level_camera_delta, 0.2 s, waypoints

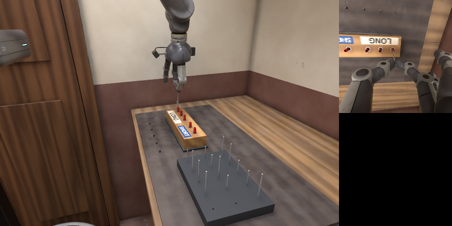R 27 224 797, -3 99 12, -25 -12 96, 0, tips 0 -12 176, 30 94 176, 0 9 178, -30 94 177. Camera 397, -1 40 92, 100 3 0

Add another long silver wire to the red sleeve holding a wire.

R500502502500500500500t500507497i500500500m500490496r500500500
